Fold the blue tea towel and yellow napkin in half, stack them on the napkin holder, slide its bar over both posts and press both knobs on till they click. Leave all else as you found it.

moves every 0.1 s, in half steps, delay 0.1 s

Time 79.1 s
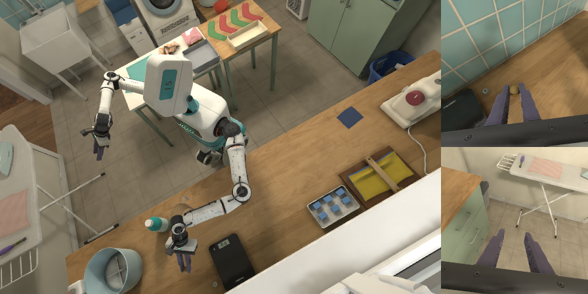C565 R279750350445571456437500578044e301715449 L420775215498570429400500503021e488742300

L500500502500498500500 B500500566
R500500498 B500500570
L502500500 B500500574
B500500577
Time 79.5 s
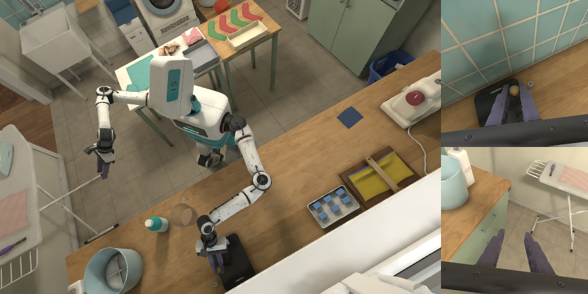C565 R297750321455571446423500564044e297714421 L461775217513570430402500482021e512742315

B500500580
B500500582
B500500583
B500500583
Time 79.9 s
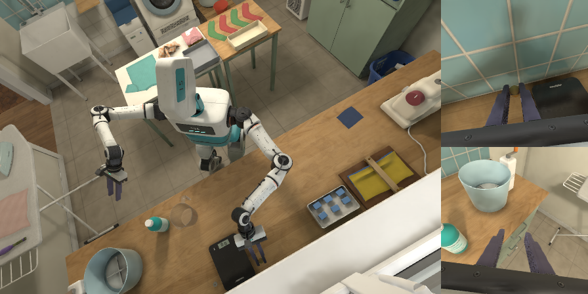C565 R325750291469571436410500543044e301714389 L510775231530570435409500458021e535742338

B500500583
B500500582
B500500581
B500500579
